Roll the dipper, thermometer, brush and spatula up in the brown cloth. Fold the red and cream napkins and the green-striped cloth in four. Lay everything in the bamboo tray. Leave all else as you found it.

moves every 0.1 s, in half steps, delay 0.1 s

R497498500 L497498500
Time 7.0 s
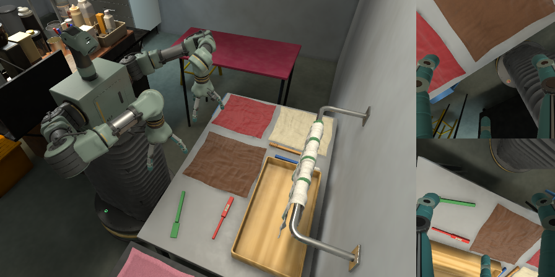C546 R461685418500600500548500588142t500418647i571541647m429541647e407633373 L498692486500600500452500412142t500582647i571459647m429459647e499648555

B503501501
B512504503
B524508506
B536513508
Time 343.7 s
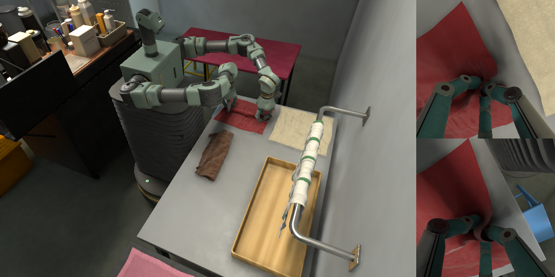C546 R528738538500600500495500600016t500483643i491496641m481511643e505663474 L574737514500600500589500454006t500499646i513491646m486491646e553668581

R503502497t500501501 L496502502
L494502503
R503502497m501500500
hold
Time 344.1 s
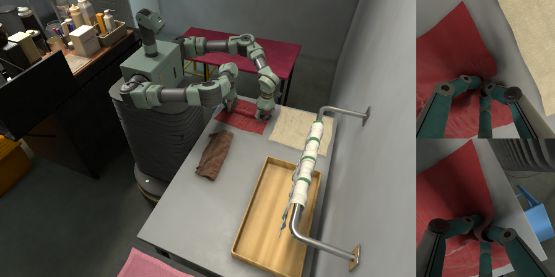C546 R529738537500600500495500600015t500484643i491497641m481510643e505663474 L573737514500600500589500454006t500499646i513491646m486491646e553668581

R501502499 L496502502
hold
hold
hold
Rm501499500
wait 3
Rt500501500
hold
hold
Rt500502499i498497498m503498499 Lt500491495i489508494m510507494
hold
Ri497496497 Lm511507494
hold
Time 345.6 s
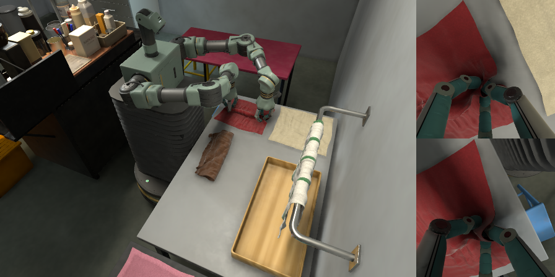C546 R530738537500600500495500600014t500485643i490496641m483510643e505663474 L573737514500600500589500454006t500499646i513491646m487491646e553668581

Rm503498499
Ri498497498
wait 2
R497496500 L497498500
R497490500 L499492501
R496482502 L500484500
R496472502 L501474501
R493464502t500503499 L501464501
R493458502 L502456504
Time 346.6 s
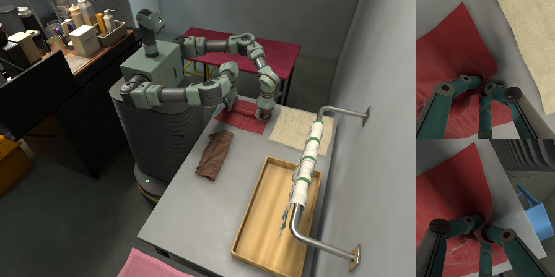C546 R530736537500600500495500600014t500485643i490495640m484509643e505662474 L574736514500600500589500455006t500499646i513491646m487491646e553667581

R494456503 L503454506
R497454506 L503454508
R500454508 L503454511
R502454513 L505454513
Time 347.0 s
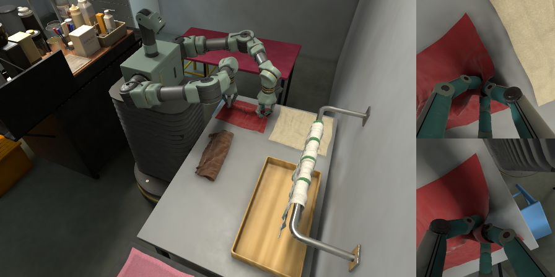C546 R529730538500600500495500600014t500485644i489495640m484509643e504657474 L574730515500600500589500455006t500499646i513491646m487491646e553663582

R502454513 L505454515
R502454516 L506456517
R503456514 L508456518
R505458515 L506458520
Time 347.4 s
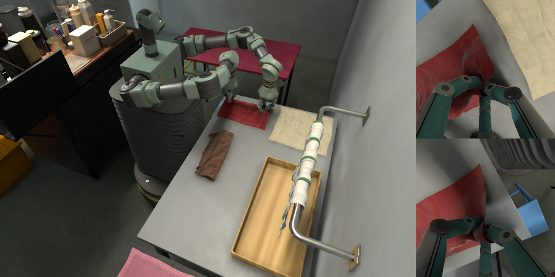C546 R530723540500600500495500600014t500485644i489495640m484509643e503653476 L576723517500600500589500455006t500499646i513491646m487491646e552659584

R505458518 L506458520
R505458518 L508458521
R506458520 L508458521
R506458520 L509460522
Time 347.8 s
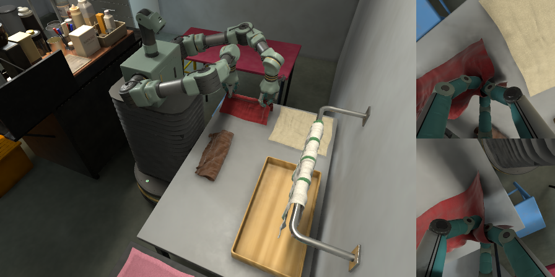C546 R531717543500600500495500600014t500485644i489495640m484509643e503649479 L577716521500600500589500455006t500499646i513491646m487491646e551655586

R506464520 L506466522
R505468518 L506470520
R503476514 L503476517
R502482510 L503482511
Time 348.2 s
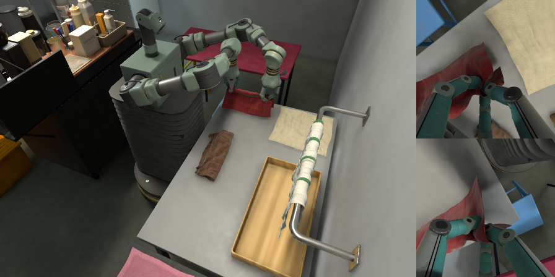C546 R532711546500600500495500600014t500485644i489495640m484509643e502645483 L579711524500600500589500455006t500499646i513491646m487491646e551652589

R500488506
L499492501
hold
L497496500
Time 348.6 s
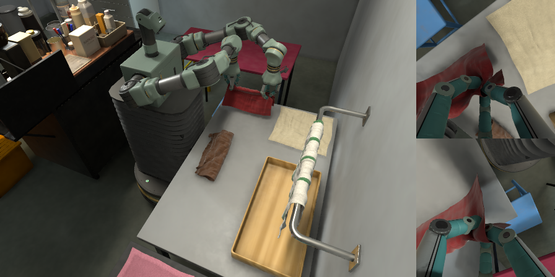C546 R533709548500600500495500600014t500485644i489495640m484509643e502644484 L579709526500600500589500454006t500499646i513491646m487491646e550650590

hold
hold
hold
hold
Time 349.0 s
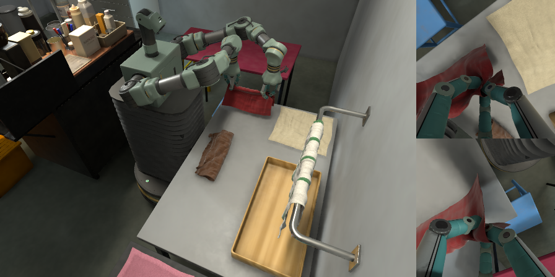C546 R533709548500600500495500600014t500485644i489495640m484509643e502644484 L580709526500600500589500455006t500499646i513491646m487491646e550650590

hold
hold
hold
hold
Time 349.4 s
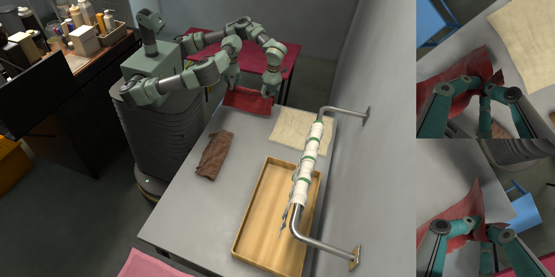C546 R533709548500600500495500600014t500485644i489495640m484509643e502644484 L580709526500600500589500455006t500499646i513491646m487491646e550650590

hold
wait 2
R500494506504500498500 L500494506506500497500
R503490511510500496500 L502490513511500494500
R509486522520500491500 L508486524520500491500
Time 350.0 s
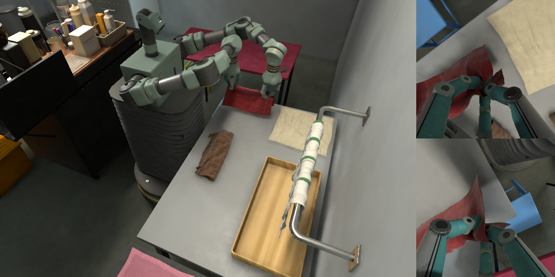C546 R533708548500600501495499600014t500485644i489495640m484509643e502644484 L580709526500600501589500455006t500499646i513491646m487491646e550650590

R512484531525500488500 L511484529525500488500
R512486536531500485500 L514486535529500487500
R514490538532500486500 L517488538531500485500
R517494538534500485500 L515492539532500484500
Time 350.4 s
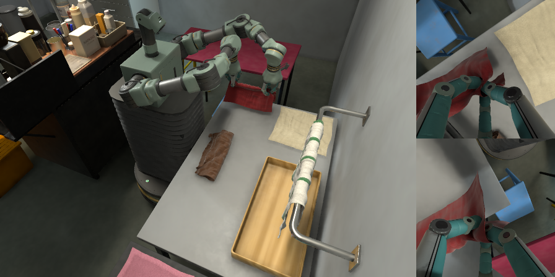C546 R535707553507599514495486599014t500485644i489495640m484509643e503647482 L582707531506599514589501455006t500499646i513491646m487491646e549646587

R515498539534500485500 L515496539535500484500
R517504541536500482500 L515502542536500482500
R518508542538500481500 L515508542539500482500
R515514536539500482500 L515514536539500482500
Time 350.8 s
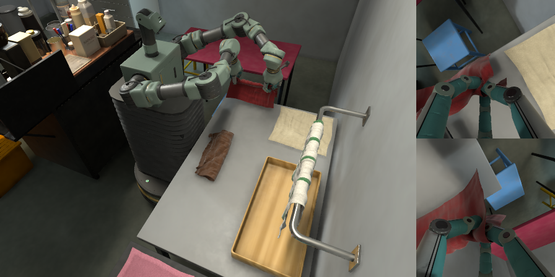C546 R539707560515593532493468595014t500485644i489495640m484509643e504654477 L585707538515593532589501455006t500499646i513491646m487491646e547642583

R509520528538500483500 L511520527538500483500
R502528513529500487500 L505528513529500487500
R496536499521500490500 L497536500520500491500
R491540489513500493500 L493540490511500494500
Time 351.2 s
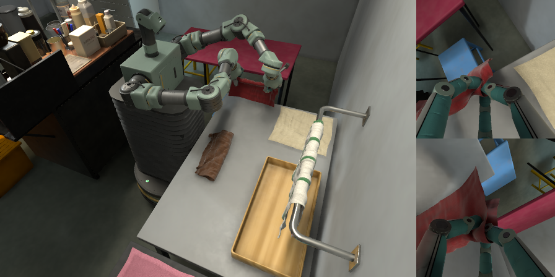C546 R541710565523584549489452587014t500485644i489495640m484509643e505666471 L588710543523584550589503455006t500499646i513491646m487491646e545642577

R490542485508500497500 L488542483507500496500
R488540481 L487540479
R487538476 L487536476
R485534472 L484534474
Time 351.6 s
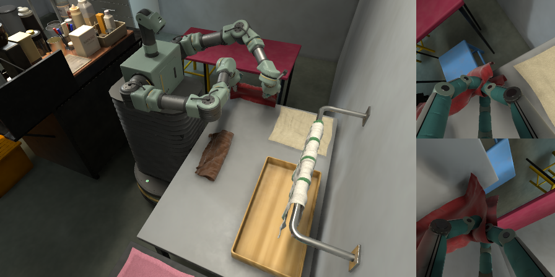C546 R540717563524581553488448584014t500485644i489495640m484509643e504674466 L586717541524581553589502455006t500499646i513491646m487491646e546646572

R482532469 L484530471
R485526472 L482526472
R487518476 L487518476
R490510485 L490510485
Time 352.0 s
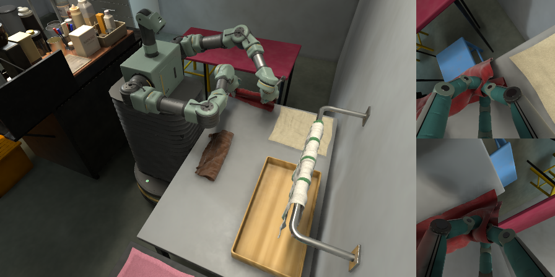C546 R538722558524581554488448584014t500485644i489495640m484509643e502678461 L584722536524581553589502455006t500499646i513491646m487491646e546650568

hold
hold
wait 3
R499490501 L499490501
R502482504 L500482503
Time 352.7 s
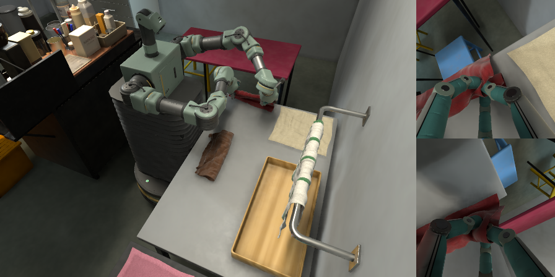C546 R537723557524581553488448584014t500485644i489495640m484509643e501679459 L584724535524581553589502455006t500499646i513491646m487491646e545651566

R502470507 L502470507
R503462511 L503462511
R505456518 L506456520
R508456524 L509454525
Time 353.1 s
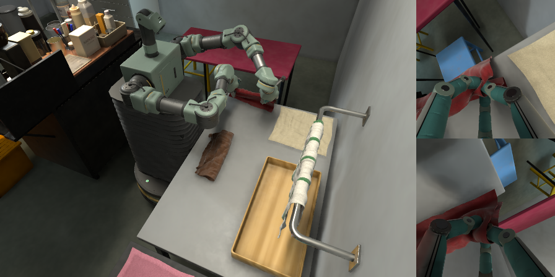C546 R537720557524581553488448584014t500485644i489495640m484509643e501677460 L584720536524581553589502455006t500499646i513491646m487491646e545649567

R512460531 L511460532
R515466539497500500500 L514466538499500501500
R518474545 L517472546
R523478552496500502500 L521478553497500503500
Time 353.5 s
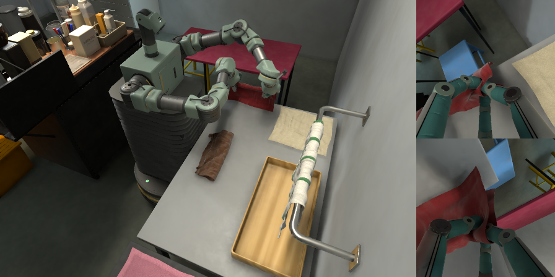C546 R539714562524581553488448585014t500485644i489495640m484509643e503673465 L586714540524581553589502455006t500499646i513491646m487491646e545645571

R523484555 L524482556496500502500
R523486557496500502500 L523488557
R523494557 L523494557497500500500
R526500557 L523498557499500501500
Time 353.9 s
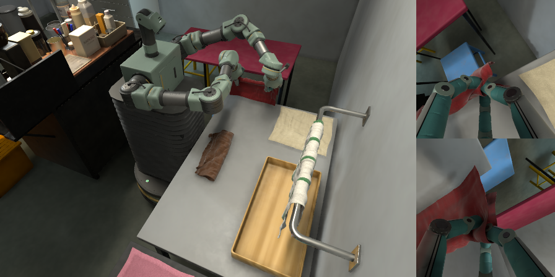C546 R543711570523582552489450586014t500485644i489495640m484509643e506670474 L590712549523583551589502455006t500499646i513491646m487491646e546642579

R524508556497502500500 L524506556499500501500
R523512555 L524512553
R520520546 L520520546497500500500
R515526536 L514528538
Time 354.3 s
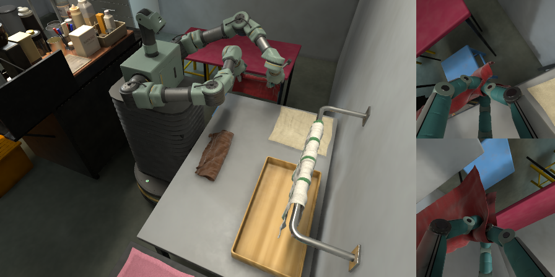C546 R547712580523584550489451587014t500485644i489495640m484509643e508669485 L594712558523583550589503455006t500499646i513491646m487491646e547643587

R509540525500500500500 L509538528
R505548515 L505548515
R499552504501500499500 L500552503501500499500
R494546489504500498500 L494548489504500498500
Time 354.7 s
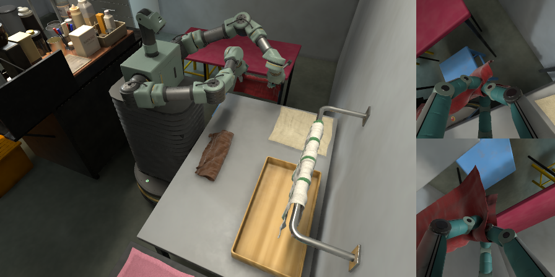C546 R550718585523584550489452587014t500485644i489495640m484509643e509673491 L597718563523584549589502455006t500499646i513491646m487491646e549646592

R484538471506500497500 L485538472e510538466
R476532455506500497500 L476530455506500497500
R472524448 L472524448
R473520447 L472518446
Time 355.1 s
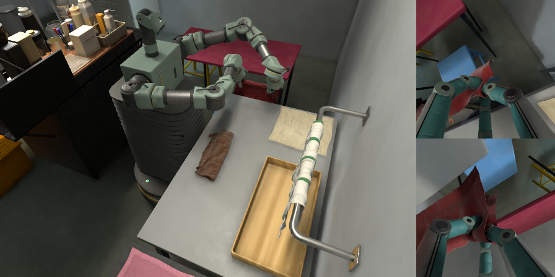C546 R549725582524582551489450586014t500485644i489495640m484509643e509679486 L595726560523583551589503455006t500499646i513491646m487491646e551651588

R473516447e487510441 L472516448
R473514447 L473514447
R473512447 L473512447
R473510447 L473510447
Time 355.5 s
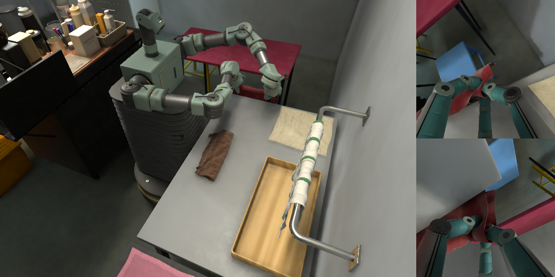C546 R545729573524582552489449585014t500485644i489495640m484509643e507681477 L591729552524582552589502455006t500499646i513491646m487491646e550654581

R472510446 L473510447
R472510446 L473508447
R472510446 L472508446
R472510446 L472508446
